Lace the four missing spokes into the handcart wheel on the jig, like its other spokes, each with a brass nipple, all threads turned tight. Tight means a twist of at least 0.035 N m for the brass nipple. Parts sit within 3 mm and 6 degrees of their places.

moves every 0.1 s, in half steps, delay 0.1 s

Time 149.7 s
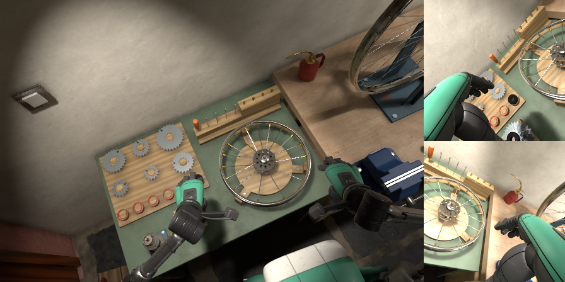C565 R553711307500600500488500599096t515488623i521606624m504606625r487607622l472604602e628708275 L465719303500600500512500401096t515512623i521394624m504394625r487393622l472396602e420728239

hold
R500496497 L501496498
R501486496e497496510 L501486496e501496508
R501476496e494490516 L500474494e501488511
R501466496503500500500e495478509 L500466494502500501500e502476504
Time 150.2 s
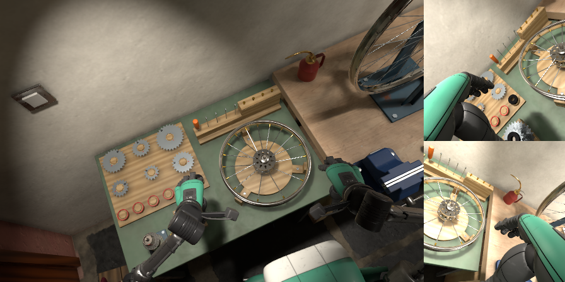C565 R553709306500600500488500599096t515488623i521606624m504606625r487607622l472604602e627708276 L466717303500600500512500401096t515512623i521394624m504394625r487393622l472396602e420728240

R501462496e495472506 L501460496e503468503
R500452494e492466503 L501452496e506462502
R500450497e490464502 L501450498501500498500e507460504
R500456500e494466500 L500456500e504462501
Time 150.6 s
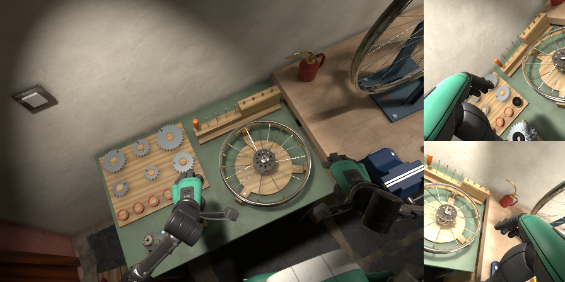C565 R553699305501600501488499599096t515488623i521606624m504606625r487607622l472604602e625702277 L466707302500600501512501401096t515512623i521394624m504394625r487393622l472396602e421721241

R500458500e497462497 L500458500e504460498
R500458500e500460494 L500458500e504458493
R500460500e500462494 L500460500e504456493
R500460500e500464494 L500460500e505458494
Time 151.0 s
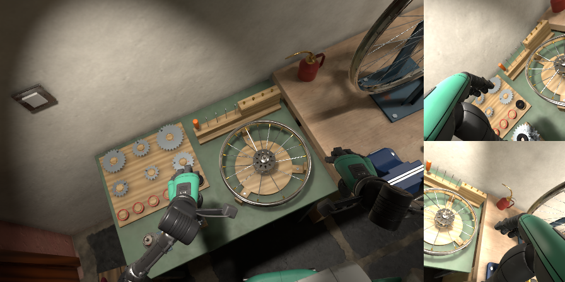C565 R553689305501600501488499599096t515488623i521606624m504606625r487607622l472604602e624693276 L466698302500600501512501401096t515512623i521394624m504394625r487393622l472396602e422712240

R500462500e500464494 L500460500e504460495
R502456501e497462495 L500456500e505458497
R500456500e497462495 L500458500e505458497
R500458500e497462495 L502460501e505458497
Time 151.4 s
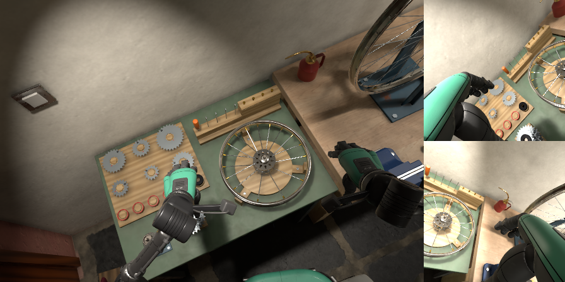C565 R553681305501600501488499599096t515488623i521606624m504606625r487607622l472604602e623685275 L466690302500600501512501401096t515512623i521394624m504394625r487393622l472396602e423703239

R499458502e497462495 L502458501e505458497
R500458503e497462495 L500456500e505458497
R500458500e497464495 L499458502e505458497
R500462500e498466496 L499462502e505462497
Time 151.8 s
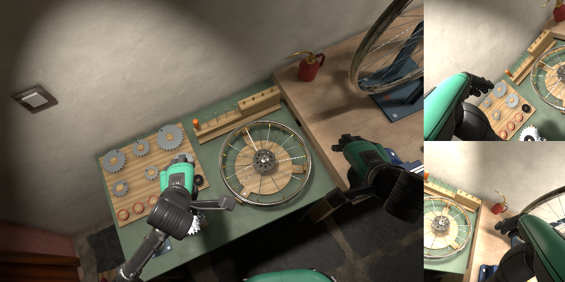C565 R553671305501600501488499599096t515488623i521606624m504606625r487607622l472604602e623676274 L466679302500600501512501401096t515512623i521394624m504394625r487393622l472396602e424694238

R499462502e498466496 L500462500e505462497
R500460503e495464496 L502458501e506460500
R500458503e494464498 L500458503499500502500e507460501
R502458501e495464496 L499460502e507462501
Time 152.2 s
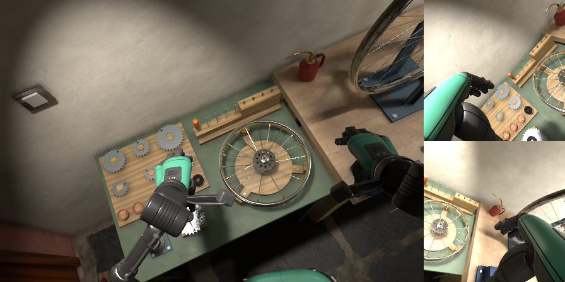C565 R553662306501600501488499599096t515488623i521606624m504606625r487607622l472604602e622669273 L466670302500600501512501401096t515512623i521394624m504394625r487393622l472396602e426685238

R500462500e495466496 L500462500e506466500
R499466502499500502500e497468497 L500466500e504470501
R499464502e497466497 L500464503e506468502
R500464503e498464496 L500464503e506468505
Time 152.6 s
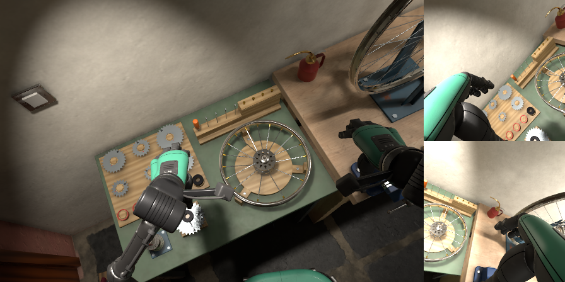C565 R553654306500600500488500599096t515488623i521606624m504606625r487607622l472604602e621661272 L465662302500600500512500401096t515512623i521394624m504394625r487393622l472396602e427677238

R500472503e501468496 L499470502e503474503
R502480501e501476498 L500480500e502484504
R502490501498500499500e500488500 L500490503e503496508
R499498502 L500498503498500499500e503506508
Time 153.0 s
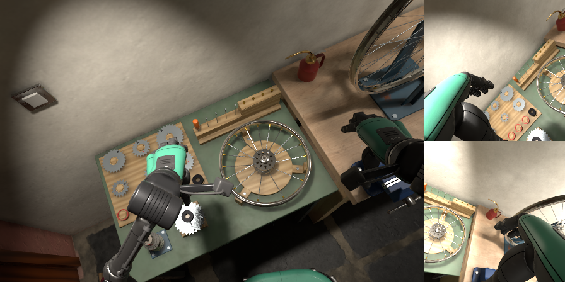C565 R553648306500600500488500599096t515488623i521606624m504606625r487607622l472604602e621655272 L465657303499600500512500401096t515512623i521394624m504394625r487393622l472396602e428672239

hold
hold
hold
hold
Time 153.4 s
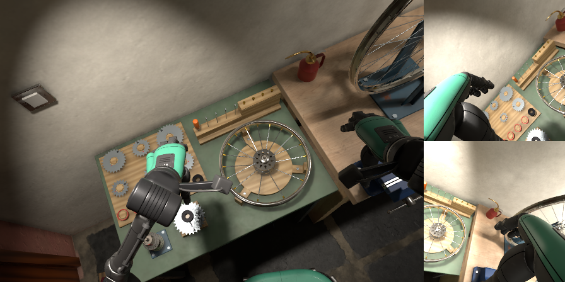C565 R553649307501600499488501599096t515488623i521606624m504606625r487607622l472604602e621654272 L465657303500600500512500401096t515512623i521394624m504394625r487393622l472396602e429672240

Rm500499500
Ri498500500m500485500r500492501l500499501
Ri496500500m500453485r500462496l502480507
Ri495500500m501445465r502437471l505448498
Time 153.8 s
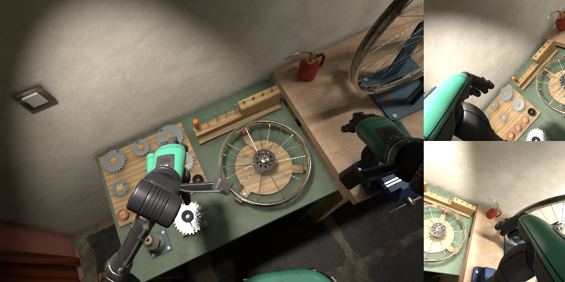C565 R553649307501600500488501599096t515488623i520606624m504597625r487601622l472603603e621654272 L465657303500600500512500401096t515512623i521394624m504394625r487393622l472396602e429672240

Rm502458453r502447450l507438471
Ri498500500m502482464r502474451l505459452
Rr501495473l502486462
Rl500500482
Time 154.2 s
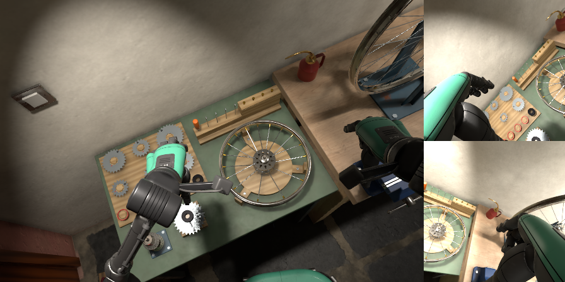C565 R553649307501600500488501599071t515488623i516605624m506544577r489540571l479538570e621654272 L465657303500600500512500401096t515512623i521394624m504394625r487393622l472396602e429672240

hold
Rr500501499 Lt505497501i500497499m500499500
Rr500501499 Lt534476502i501487494m500492499r500497499
Lt557446489i503478488m500478495r499488496l498496497
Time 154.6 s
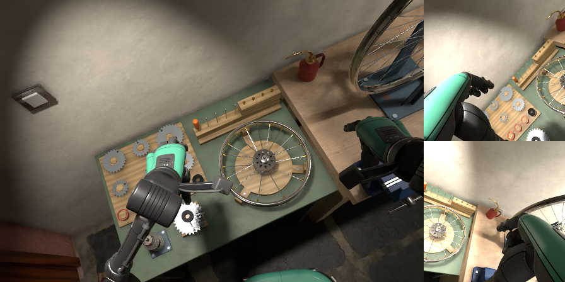C565 R553649307501600500488501599072t515488623i516605624m506543575r490540567l478538560e621654272 L465657303500600500512500401096t516511623i521394624m504394625r487393622l472396602e429672240

Lt553420469i505469477m500465486r497476488l494493495
Lt515412454i504475479m500468484r496473484l491487489
Lt485434461m500480487r497481487l490484486
Li501493493m500490491r498488490l494489489
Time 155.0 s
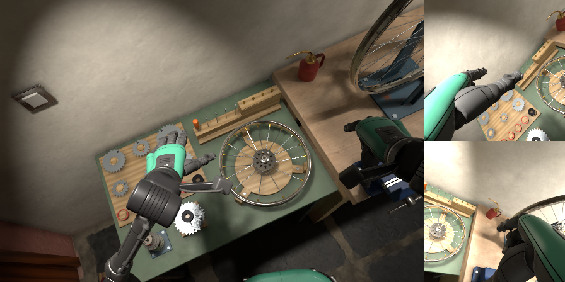C565 R553649307501600500488501599072t515488623i516605624m506543575r490540567l478538560e621654272 L465657303500600500512500401045t577419587i525363604m504355611r484366608l466388597e429672240

Lt489491496i499500500m500497496
Lt496505505i494521516m500521513r500506505l499499499
Lt494520512i491555528m500572517r502546519l501520511
Lt483533511i493579521m501599483r505588501l509560509
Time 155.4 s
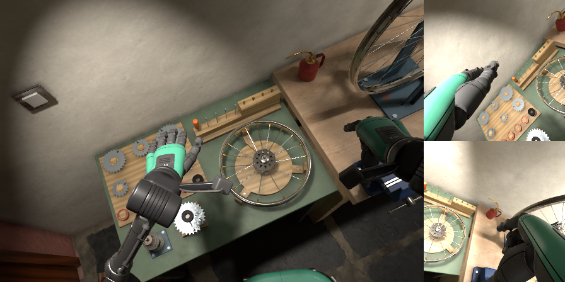C565 R553649307501600500488501599072t515488623i516605624m506543575r490540567l478538560e621654272 L465657303500600500512500401020t558402580i522372612m504363615r483364606l461382591e429672240

Lt472543502i498569507m502578453r506586463l515576480
Lt471537496i501540497r505551446l513555459
Lt481524494i500514497l509520461
Lt490511496i500507498m501501494
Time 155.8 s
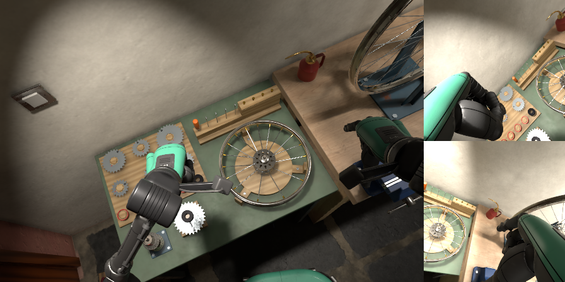C565 R553649307501600500488501599072t515488623i516605624m506543575r490540567l478538560e621654272 L465657303500600500512500401000t529448586i517449626m506456577r490459573l476461570e429672240

Lt495503496i500505499
Lt497502498i500502499 B502499502
B507498510
Lt499500498 B515496520
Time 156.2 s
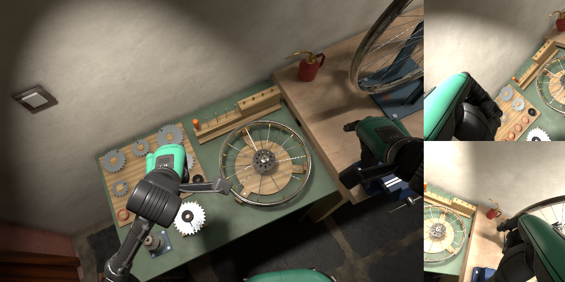C565 R553649307501600500488500599072t515488623i515605624m506543575r490540567l478538560e621654272 L465657303500600500513500401000t522456582i517453624m506457574r490460566l478462560e429672240

B523493529
Li500498501 B530491536
Li500498501 B534491542
B536491545
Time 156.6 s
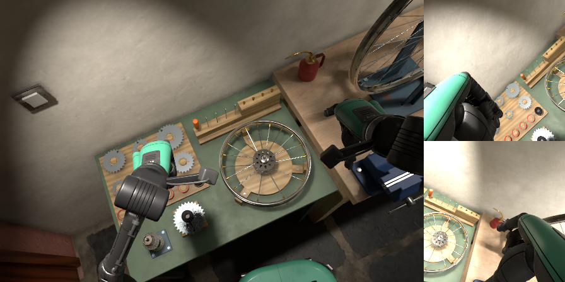C565 R545648316501600500480500598072t515488623i515605624m506543575r490540567l478538560e616654288 L459657305500600500520500402000t521456581i518454624m506457574r490460566l478462560e427672240

B536490545
B533491543
B529492538
B523493530
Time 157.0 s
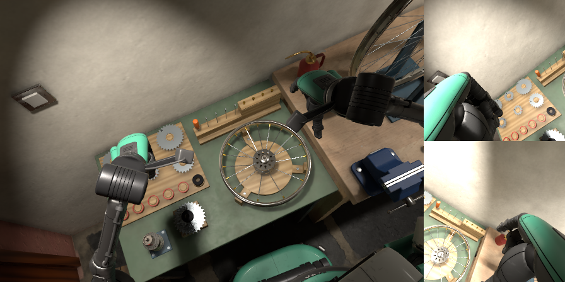C565 R530649334501600499465501594072t515488623i515605624m506543575r490540567l478538560e605654313 L445657310500600500535500406000t521456580i518452625m506457574r490460566l478462560e424672240

B517495521
B509498511
hold
R502496491
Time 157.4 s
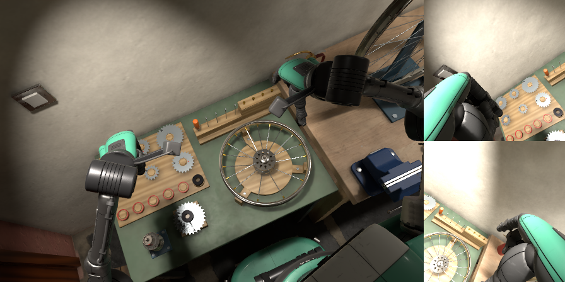C565 R523649340501600499460501592072t515488623i515605624m506543575r490540567l478538560e598654325 L440657312500600500540499408000t521456580i518452625m506457574r490460566l478462560e423672240

hold
hold
hold
hold
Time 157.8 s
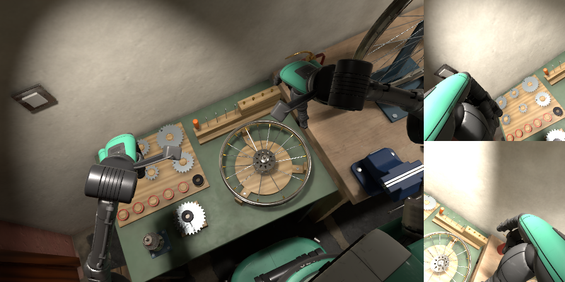C565 R524648338501600500461500592072t515488623i515605624m506543575r490540567l478538560e598654324 L441657310500600500540500408000t521456580i518452625m506457574r490460566l478462560e423672240

hold
hold
R500500497503500500500 L503502497502502501500
R499514504515498505500t500503501i500497501e524504500 L516518506508508509500e491506479
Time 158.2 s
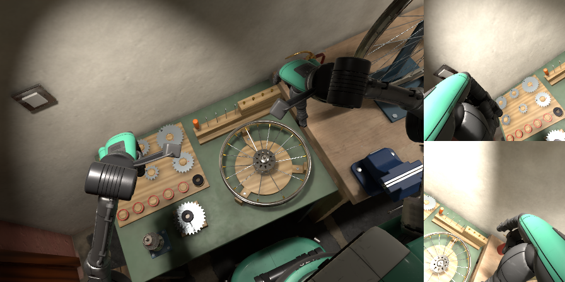C565 R524649339501600500461500592072t515488623i515605624m506543575r490540567l478538560e598654325 L441657311500600500540500408000t521456580i518452625m506457574r490460566l478462560e423672240

R495530515529496509500t500514503i500487503m500500498r500500498l501501498e549510498 L529542515516516519500e486516464
R495548522544492514500t500504501i500496501m500501500r500500499l501501499e573518494 L546566523523526525500e481536457
R491566529552488519500t500505500i500495500e581540498 L558586531526534528500
R487584536554484523500t500501499i500498499m500500501r500500501l500500501e582566502 L562596532524538521500
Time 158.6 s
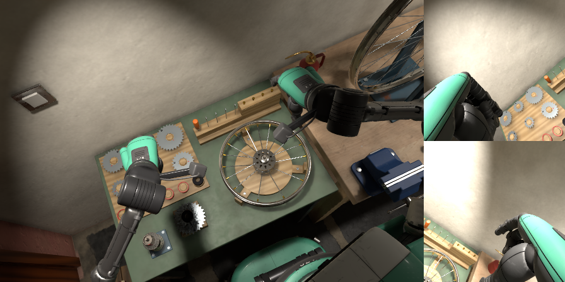C565 R522655343495598520458480589058t515497625i516597626m506543573r490540565l479539559e608656324 L446666314488599511528514405000t521456580i518452625m506457574r490460566l478462560e420677234

R482598545551478523500t500506500i500493500e578584501 L561600534522540511500
R480604551543474521500t500508499i500490493e573588494 L558600537519540503500
R480606554535472517500t500510493i499493495e563584488 L555600537514538496500
R479608556531470510500t500512486i500491487 L552602537511536491500
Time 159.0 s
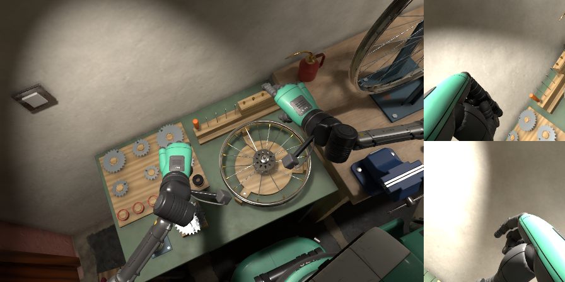C565 R517677355471580553452440564047t515503624i516587622m506543574r490540566l479539560e624672324 L461689323485593533494532406000t521456580i518452625m506457574r490460566l478462560e418688225

R477608557526466504500t501511484i500494490 L551602536509534487500
R476608559525464495500t501509488i501490489 L548604533507532482500
R476608561528464489500t500504497i500498500 L545604533504530483500e504536498
R475606563530462484500t500511497i501490499m500500497r500500498l500500498 L544606535502528483500
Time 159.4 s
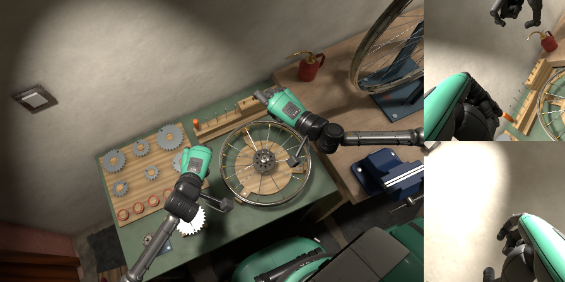C565 R512700366456568559438430536028t517517608i516577609m506543574r490540566l479539560e633688321 L473712331504592539475539411000t521456580i518452625m506457574r490460566l478462560e418697222

R472606563532458478500t500501499i501498498m500501500r500500499l501500500 L541608535499524486500
R473606562535458472500t501505498i501493496m500500501r500499500l501500500 L539612534498522490500
R473600559537458469500t501507500i501494498r500500501l500500501 L536612531495522496500
R473592556539460467500t501509500i501495500 L532614525490524502500
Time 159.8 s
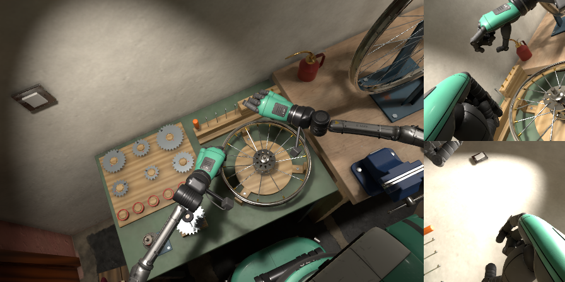C565 R506723379450562560421439497020t517522606i517571608m506544574r490540566l479539559e629696323 L482735338518591536462540417000t521456580i518452625m506457574r490460566l478462560e420706227

R473586550539462467500i501495500 L526610519487526510500
R474578546539462467500t500505500i500495500 L515588513490524512500
R475574542539462467500t500498500i500495500e432520521 L508560507492518509500e511508528
R477568536540462469500t500499500 L503528503496510505500
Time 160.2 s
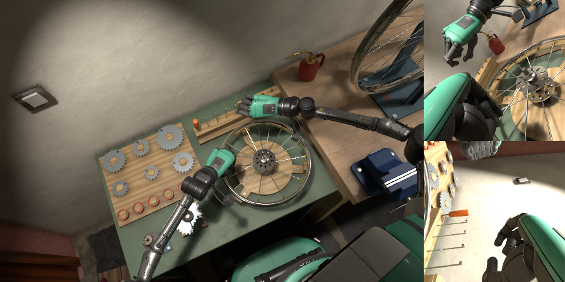C565 R500742390446557562416466458008t517531607i518564608m506543575r490540566l479539560e617700328 L487757341518595525445531422000t521456580i518452625m506457574r490460566l478462560e425713236

R478562531540464471500t500501500 L500506500
R483544525534472479500t500503498i501495498m500500499r500500499l500500499
R488530516523480486500t501507496i502492496m500500497r500500497l501500497
R495514509511490494500t500501500i500501500m500501500r500500501l501500500
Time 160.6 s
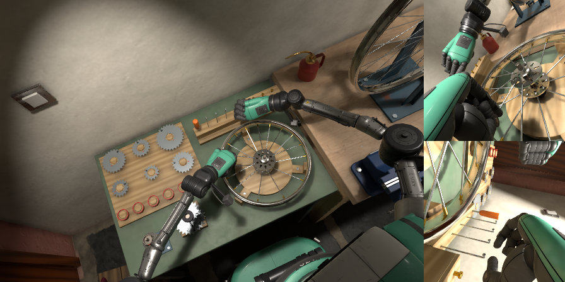C565 R495754396441551563426496433005t517532606i518560607m506543574r490540566l478539559e602705331 L487759341518596523443529423000t521456580i518452625m506457574r490460566l478462560e425713238

Rm500500501r500500501l500500501
R501498498500500500500i499505502
hold
L500500500
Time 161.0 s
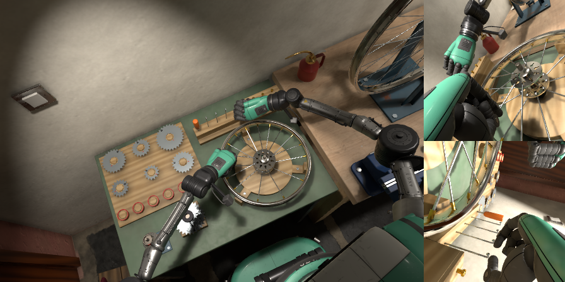C565 R495755397440550562428500431005t517532606i518562608m506543574r490540566l478539560e600705331 L487759341518596523443529423000t521456580i518452625m506457574r490460566l478462560e425713238

hold
R500500500 L500502500
L498516499
L498532499
L498540499
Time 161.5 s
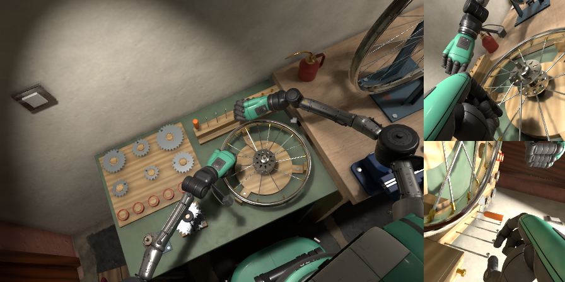C565 R495755397440550563428500431005t517532606i518562608m506543574r490540566l478539560e600705331 L487762341518596523443529423000t521456580i518452625m506457574r490460566l478462560e425714238

L497540497
L497540497
L498536496
L502522489
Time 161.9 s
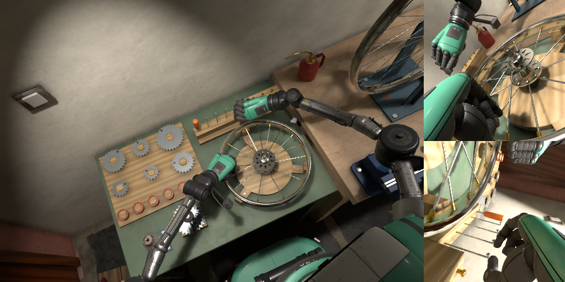C565 R495755397440550563428500431005t517532606i518562608m506543574r490540566l478539560e600705331 L487770341518596523443529423000t521456580i518452625m506457574r490460566l478462560e427717238

L507508480
L512500471
L516498463
L520500462
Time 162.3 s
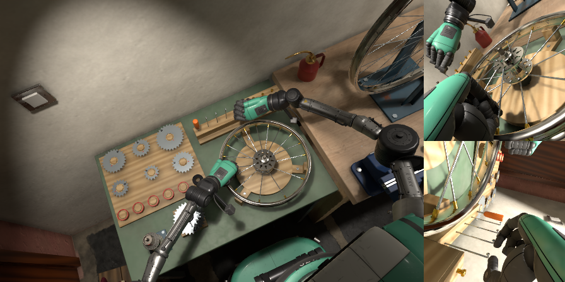C565 R495755397440550562428500431005t517532606i518562608m506543574r490540566l478539560e600705331 L488773337518596523443529423000t521456580i517451625m506457574r490460566l478462560e426718235

L522500466
L526500467
L527500468
L529500472
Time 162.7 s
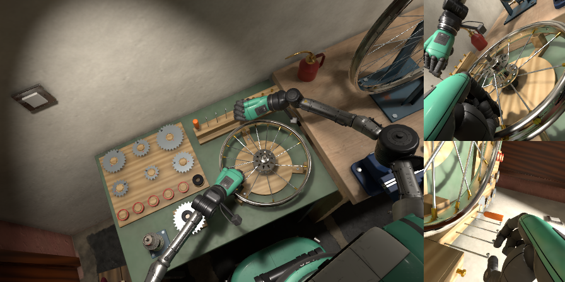C565 R495755397440550562428500431005t517532606i518562608m506543574r490540566l478539560e600705331 L493773328518596523443529423000t521456580i517452625m506457574r490460566l478462560e425719230

L532498475
L532498478
L528500482
L520500489
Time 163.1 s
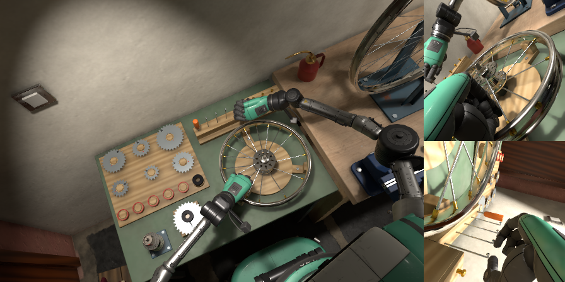C565 R495755396440550562428500431005t517532606i518562608m506543574r490540566l478539560e600705331 L500772323518596523443529423000t521456580i518452625m506457574r490460566l478462560e426721228

L514496493
L505484497
L498470499e492482503
L494460500
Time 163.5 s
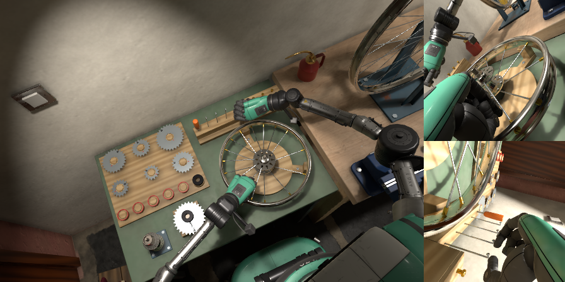C565 R495755397440550562428500431005t517532606i518562608m506543574r490540566l478539560e600705331 L502770322518596523443529423000t521456580i518452625m506457574r490460566l478462560e426722228

L493454499
L488444495
L482434493
L481430492
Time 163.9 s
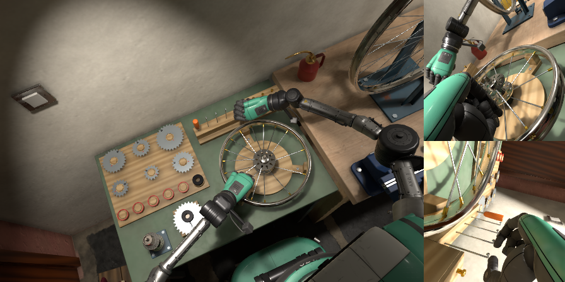C565 R495755397440550563428500431005t517532606i518562608m506543574r490540566l478539560e600705331 L500759321518596524443530423000t521456580i518452625m506457574r490460566l478462560e424717227

L484434491
L491460495
L498486499
L500498500
